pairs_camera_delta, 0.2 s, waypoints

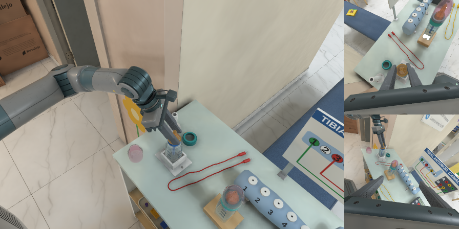R 195 324 416, 15 -26 95, 96 -19 -20, 128. L 14 72 852, 44 61 66, -16 77 -61, 35. Base. Camera 878, 2 -62 -79

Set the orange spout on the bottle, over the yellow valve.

R: position x=+1 y=+0 z=+0 rotation rx=+0.0 ry=+0.0 rz=+0.0 | L: position x=+1 y=+14 z=+21 rotation rx=-0.4 ry=-0.3 rz=-0.3 grip=-34 | base forward=+0 left=+0 turn_left=+0.0
